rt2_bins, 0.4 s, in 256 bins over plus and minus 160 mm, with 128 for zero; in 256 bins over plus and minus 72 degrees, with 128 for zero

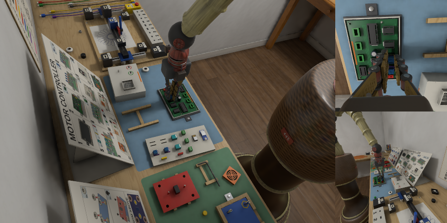R 544 -291 49, 1 0 -100, 99 13 1, 12. Base. Camera 788 252 755, -24 -54 -81, -96 28 10

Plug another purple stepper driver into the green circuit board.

0 126 129 119 128 128 128 242 128 128 128
